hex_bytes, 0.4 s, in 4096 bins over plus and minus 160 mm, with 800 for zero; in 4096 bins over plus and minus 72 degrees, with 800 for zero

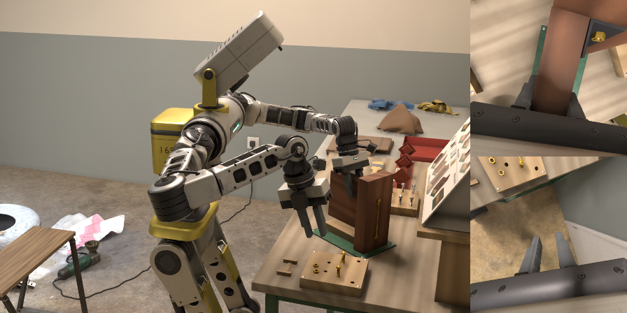R 184 614 1213, 30 95 -7, 85 -30 -43, 24. L 373 708 1661, 20 94 -28, -81 0 -58, 38. Base. Camera 1667, 0 33 94, 100 0 0

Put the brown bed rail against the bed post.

800800800800800800C8280080681A8008008008C1800800800
